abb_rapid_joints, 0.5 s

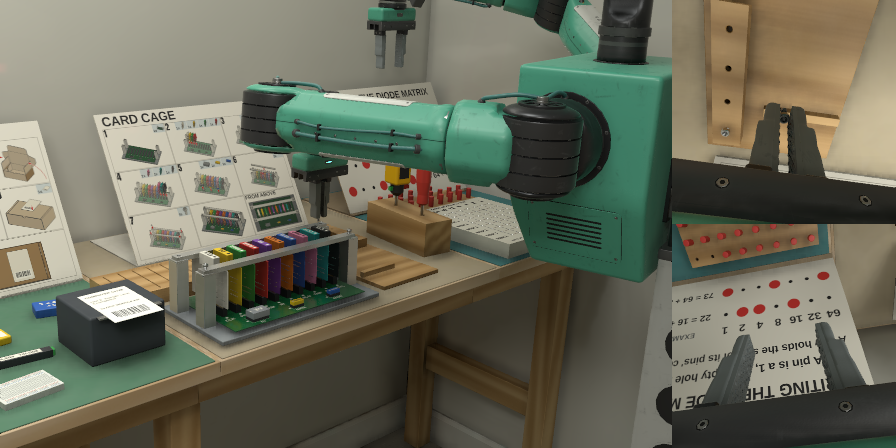R joints 122 41 -112 68 -68 99 -143, 683 -363 347, 0 0 -100, 21 98 0, 50. L joints 91 12 -97 80 -89 83 -124, 627 -25 78, 1 0 -100, 22 98 0, 8. Torso joints 568. Base. Camera -332 1298 549, 54 -79 -29, -82 -58 3
T_ROB_R: MoveAbsJ [122.4,40.7,-111.6,68.4,-68.0,99.5,-142.9], vmax, fine, tool0;
T_ROB_R: g_MoveTo 50.5;
T_ROB_L: MoveAbsJ [90.6,11.6,-96.8,80.1,-88.8,83.0,-124.3], vmax, fine, tool0;
T_ROB_L: g_MoveTo 7.7;
Set_torso [568.2];
Set_base [0.0,0.0,0.0];

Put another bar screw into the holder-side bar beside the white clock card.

T_ROB_R: MoveAbsJ [122.5,40.7,-111.6,68.2,-68.0,99.6,-143.1], vmax, fine, tool0;
T_ROB_L: MoveAbsJ [93.5,27.8,-97.5,92.2,-87.4,83.7,-128.5], vmax, fine, tool0;
T_ROB_L: g_MoveTo 0.0;
Set_torso [567.0];
